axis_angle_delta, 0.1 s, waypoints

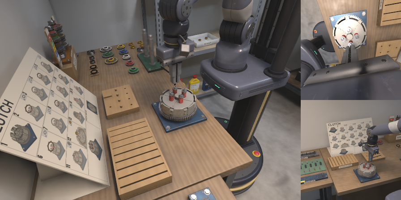R 418 161 1016, 0 0 -100, 99 15 0, 4. Base. Camera 635 631 1344, -20 -75 -63, -95 31 -8

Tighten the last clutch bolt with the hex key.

position: 0.0 0.0 0.0; rotation: 0.00 0.00 1.00 30.2; gripper: 0.0
base: 0.0 0.0 0.0
